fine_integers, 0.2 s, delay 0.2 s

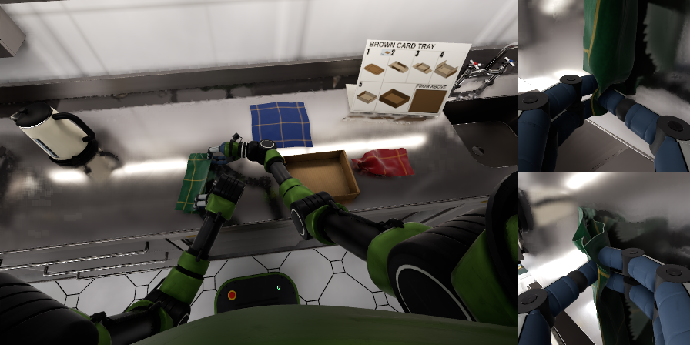R 627 104 46, 21 76 -62, -16 -60 -79, 0, tips 0 -9 145, 12 5 144, -12 5 145. L 431 156 45, 25 74 -62, -16 -60 -78, 0, tips 0 4 143, 12 -8 146, -12 -7 148. Base. Camera 99 -10 847, 48 -7 -88, -15 -99 0
62737,10360,4567,-22198,2947,-1449,0,0,-865,14480,1152,458,14438,-1152,538,14464,43106,15625,4538,-22241,3191,-1916,0,0,429,14290,1151,-820,14599,-1152,-661,14770,0,0,0

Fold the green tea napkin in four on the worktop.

62643,10276,6939,-23087,3081,-1265,0,0,-153,14194,1151,59,14266,-1152,26,14238,43139,15640,6878,-23007,3590,-2636,0,0,210,14234,1151,-474,14465,-1152,197,14346,-5,-2,0
